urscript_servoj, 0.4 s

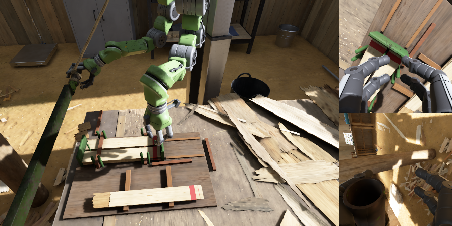R joints -29 -15 41 76 133 59 19, 611 -14 818, 87 4 -50, -50 -2 -87, 73, tips 18 -46 147, 18 42 146, -18 42 146, -18 -45 146. L joints 56 -16 86 42 117 155 -11, 309 518 857, 1 -7 -100, -33 94 -7, 18, tips 18 17 146, 18 -17 146, -18 -17 146, -18 17 146. Torso joints 618. Base. Camera 413 994 1438, -21 -69 -69, -95 30 0
servoj([-0.5138, -0.2535, 0.7159, 1.3272, 2.3280, 1.0250, 0.3372]) # right
rq_move(108) # right
set_thumb([0.018, -0.046, 0.147]) # right
set_index([0.018, 0.042, 0.146]) # right
set_middle([-0.018, 0.042, 0.146]) # right
set_ring([-0.018, -0.045, 0.146]) # right
servoj([0.9699, -0.2790, 1.4984, 0.7327, 2.0376, 2.7029, -0.1989]) # left
rq_move(219) # left
set_thumb([0.018, 0.017, 0.146]) # left
set_index([0.018, -0.017, 0.146]) # left
set_middle([-0.018, -0.017, 0.146]) # left
set_ring([-0.018, 0.017, 0.146]) # left
set_torso([0.618])
set_base([0.000, 0.000, 0.0000])

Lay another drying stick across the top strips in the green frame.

servoj([-0.5132, -0.2507, 0.7090, 1.3365, 2.3268, 1.0334, 0.3321]) # right
rq_move(110) # right
set_thumb([0.018, -0.045, 0.147]) # right
set_index([0.018, 0.043, 0.146]) # right
set_middle([-0.018, 0.043, 0.146]) # right
set_ring([-0.018, -0.043, 0.146]) # right
servoj([1.1559, -0.2389, 1.4520, 0.6612, 2.1192, 2.5722, -0.6584]) # left
set_index([0.018, -0.016, 0.146]) # left
set_torso([0.611])
set_base([0.000, 0.000, 0.0001])
